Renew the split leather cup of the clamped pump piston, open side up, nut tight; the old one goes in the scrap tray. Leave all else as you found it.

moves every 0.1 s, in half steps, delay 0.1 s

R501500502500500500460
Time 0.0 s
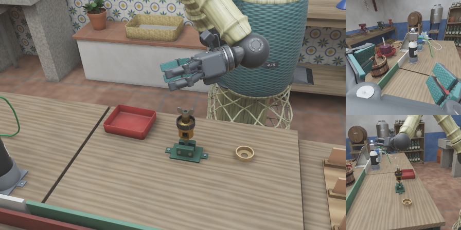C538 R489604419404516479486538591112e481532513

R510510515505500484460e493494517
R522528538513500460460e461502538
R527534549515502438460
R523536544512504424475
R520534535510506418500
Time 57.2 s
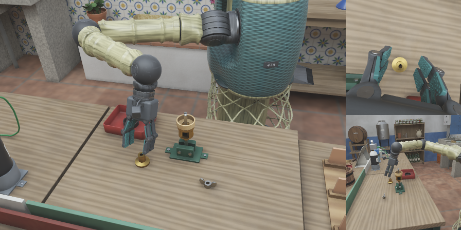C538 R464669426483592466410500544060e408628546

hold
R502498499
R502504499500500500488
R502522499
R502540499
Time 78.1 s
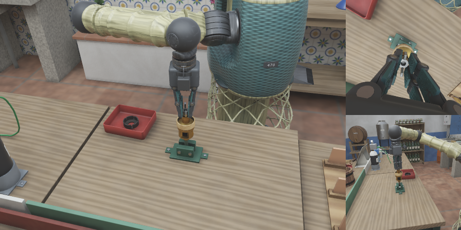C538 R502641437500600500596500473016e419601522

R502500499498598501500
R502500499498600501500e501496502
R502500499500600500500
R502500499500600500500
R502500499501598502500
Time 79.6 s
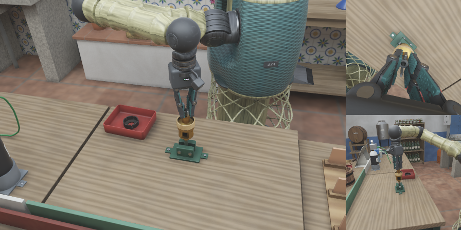C538 R502642437500600500401500511016e421592525

R502500499498604501500
R502500499501604502500
R502500499501604502500
R502500499499604503500e505486504
R502500499498604501500
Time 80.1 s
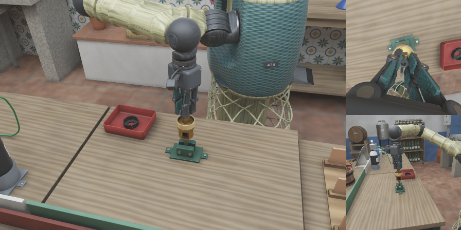C538 R502642437500600500447500585016e423587527

R502500499500602500500
R502500499500602500500
R502500499501604502500
R502500499501590502500e506482503
R502500499498566501540
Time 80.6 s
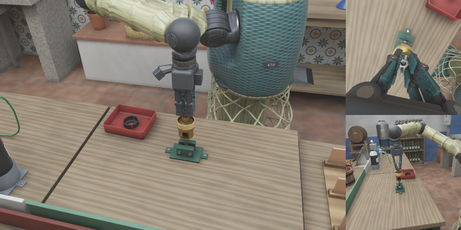C538 R502642437500600500540500591016e425582529

R502500499500538500540
R503500501500514500540
R503498501500504500521
R500498500500500500500
hold
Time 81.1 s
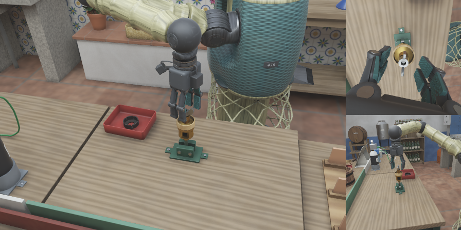C538 R502642437500600500562500579063e425581529

hold
R501500502
hold
R501500502500498500500
R502498499500468500500
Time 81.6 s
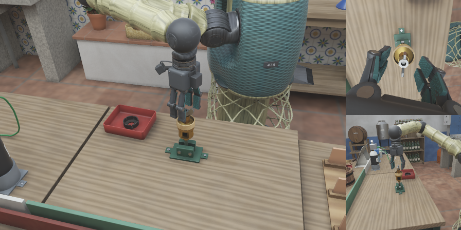C538 R502642437500600500561500579063e425581529

R502498499500426500500
R500500500500402500500
R501500502500396500500
R501500502500396500500
R503500501500398500500e490526494
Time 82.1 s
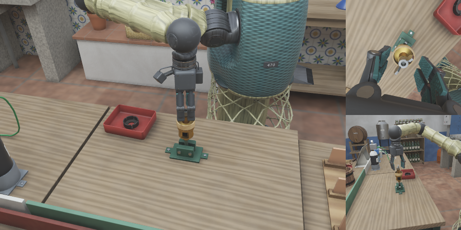C538 R502642437500600500479500598063e423585528

R502500499500398500500
R500500500500396500500
R503498501501398497500
R503498501501396497500
R500500500500396500500
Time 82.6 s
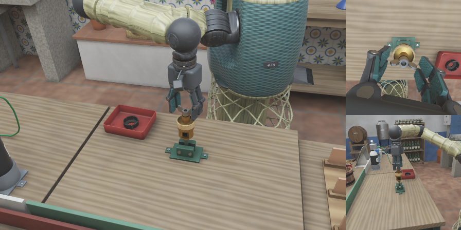C538 R502642437500600500403500526063e422591526

R500500500500398500500
R503498501500398500500e495520494
R503500501500400500500
R500500500500400500500
R500500500500400500500
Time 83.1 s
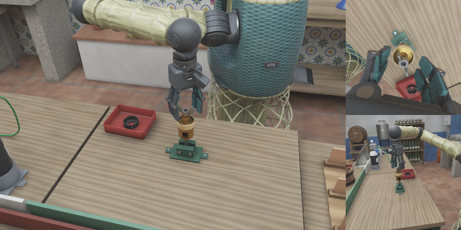C538 R502642437500600500418500442063e421595524

R503498501499402498500
R503500501502402499500
R500500500502400499500
R502498499500400500500
R501500502500402500500
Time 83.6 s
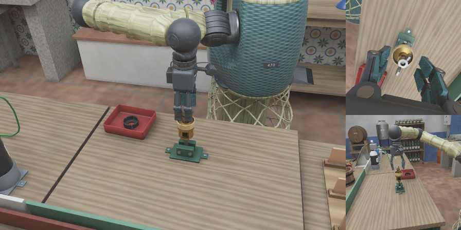C538 R502642437500600500509500400063e420598524

R501500502500402500500
R502500499500400500500
R502498499500402500500e496518493
R502498499502400499500
R500500500502402499500
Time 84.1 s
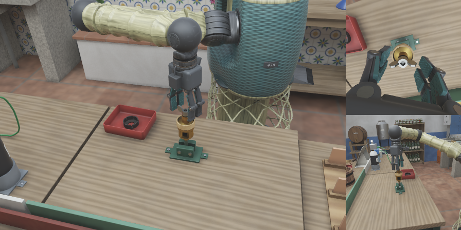C538 R502642437500600500581500442063e419601522

R501500502499402498500
R501500502499402498500
R501500502500400500500
R502500499500402500500
R502498499500412500460
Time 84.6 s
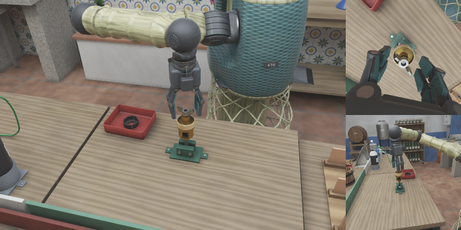C538 R502642437500600500595500532063e419603522

R503498501500430500460
R503500501500454500460
R500500500500480500460
R500498500500496500477
hold
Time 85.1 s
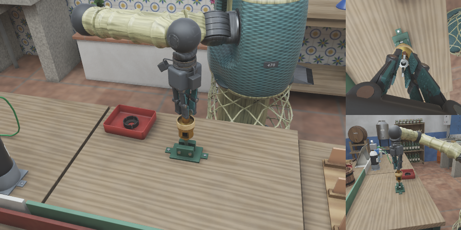C538 R502642437500600500577500564017e419604521

hold
hold
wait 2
R501498502500542500500
R501498502498586501500
R503498501501598502500
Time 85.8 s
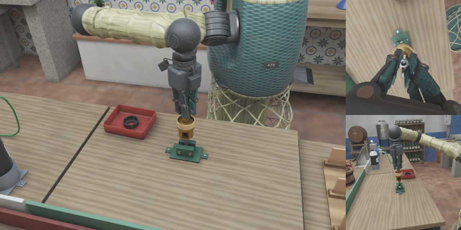C538 R502642437500600500593500536016e419603522

R503498501501598502500
R503498501501600502500e500496500
R503498501500600500500
R503498501500598500500
R503498501501600502500
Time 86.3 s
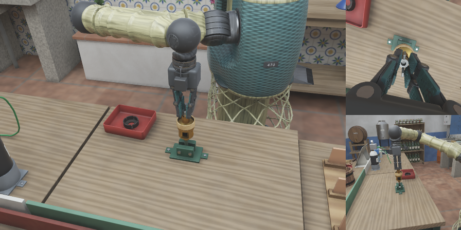C538 R502642437500600500589500454016e419601523

R503498501500600500500
R503498501500598500500
R503498501500598500500
R502498499501600502500
R502498499501600502500e501494502
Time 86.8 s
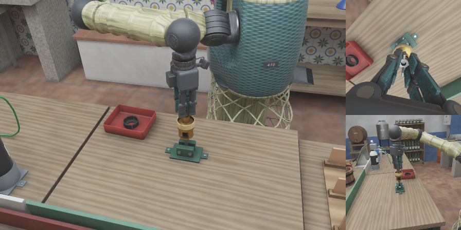C538 R502642437500600500514500401016e420598524

R504498498498600501500
R502498499498598501500
R502498499498598501500
R502498499499598503500
R502498499499600503500
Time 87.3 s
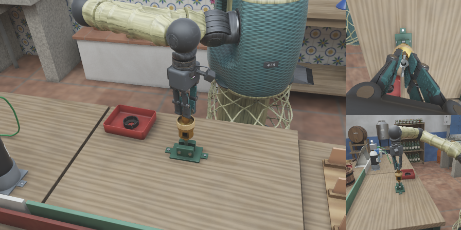C538 R502642437500600500428500431016e420595525

R502498499498602501500
R502498499498604501500e502492504
R502498499499604503500
R501498497501604502500
R501498497501604502500
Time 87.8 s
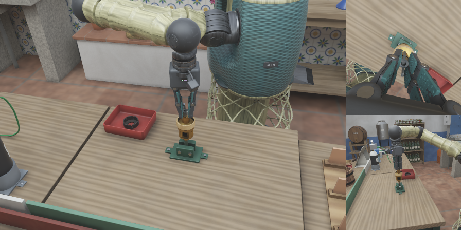C538 R502642437500600500402500522016e421592526

R502500499499604503500
R502500499499604503500e505486504
R500500500501602502500
R500500500500602500500
R500500500501604502500
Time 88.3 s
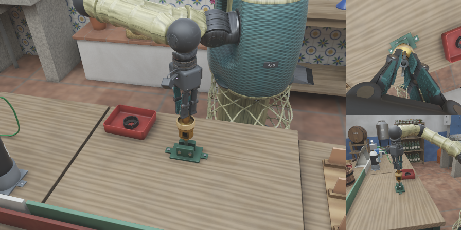C538 R502642437500600500465500594016e423587527

R500500500501604502500e506480503
R500500500501604502500
R500500500501586502500
R500500500501564502540
R500498500501538502540
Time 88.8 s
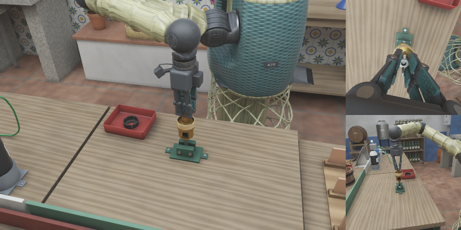C538 R502642437500600500552500586016e425582529

R500498500501514502540
R503498501500502500535
R503500501
hold
hold
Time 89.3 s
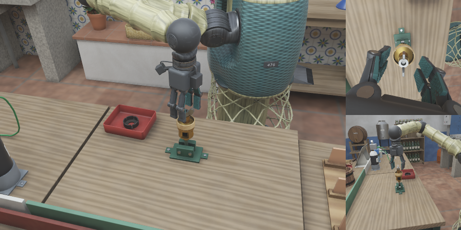C538 R502642437500600500561500579063e425581529

hold
R500498500500456500500
R500498500500412500500e492524493
R500500500500396500500
R503500501500396500500
R503498501500396500500
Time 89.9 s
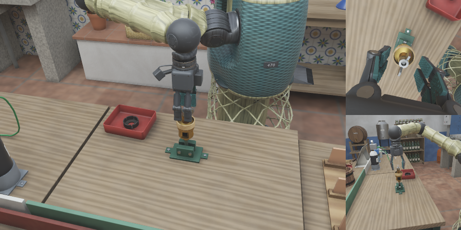C538 R502642437500600500503500600063e423585527

R503498501499396498500
R500500500499396498500e492526493
R500500500500398500500
R502500499500396500500
R503500501500396500500
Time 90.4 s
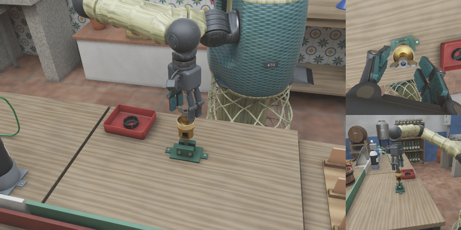C538 R502642436500600500418500557063e422591526

R501500502500398500500
R500500500500396500500
R502500499502396499500e495518494
R503498501502400499500
R501498502500402500500
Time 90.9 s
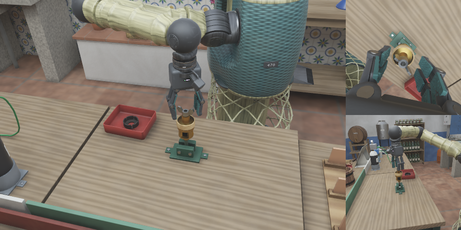C538 R502642437500600500412500453063e421595524

R501500502499402498500
R502500499499402498500
R502500499500402500500
R502498499500402500500
R501498502500402500500
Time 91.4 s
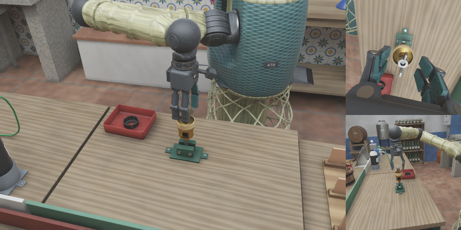C538 R502642437500600500477500403063e420597524

R501500502500402500500
R502500499500402500500e498516492
R502500499500400500500
R501500502500400500500
R501498502500402500500
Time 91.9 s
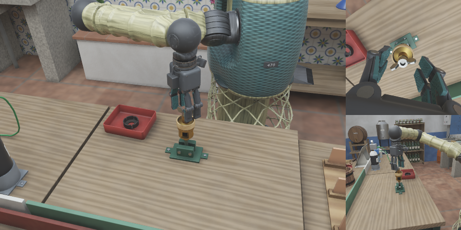C538 R502642437500600500573500432063e419601523

R502498499500402500500
R502500499502402499500
R501500502502402499500
R501500502500402500500
R500500500500402500460
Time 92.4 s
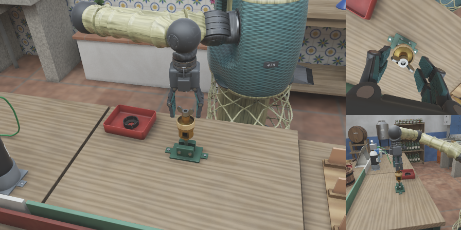C538 R502642437500600500600500509063e419603522

R502498499500416500460
R503498501500436500460
R503500501500464500460
R500500500500488500476
R500500500500498500500
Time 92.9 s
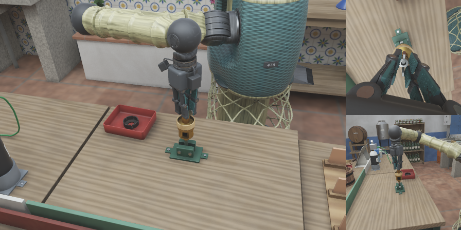C538 R502642437500600500577500564016e419603521

hold
hold
hold
R502500499500542500500e498502501
R502500499500584500500
R503500501500598500500
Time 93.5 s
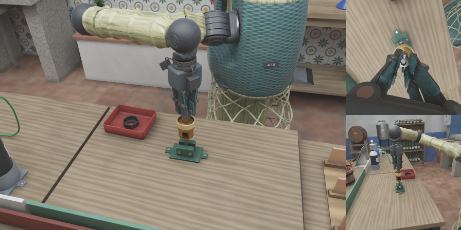C538 R502642437500600500593500537016e419603522

R503500501498600501500
R503500501499598503500
R503500501501598502500
R503500501500600500500e501496502
R503500501500600500500
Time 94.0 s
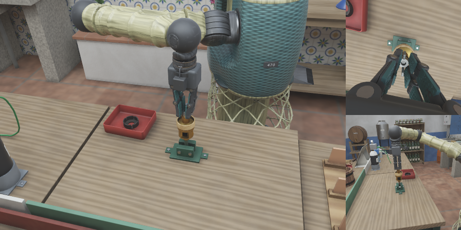C538 R502642437500600500584500446016e419601523

R503500501500598500500
R502500499500598500500
R502500499500598500500
R502500499500600500500e503494501
R502500499501600502500
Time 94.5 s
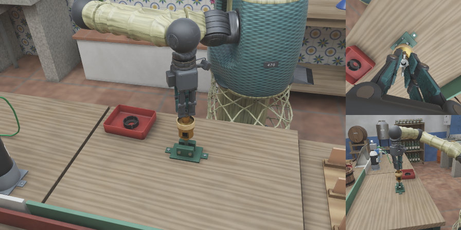C538 R502642437500600500504500400016e420599524

R502500499501598502500
R502500499500598500500
R502500499498598501500
R502500499498598501500e503492501
R502500499499600503500
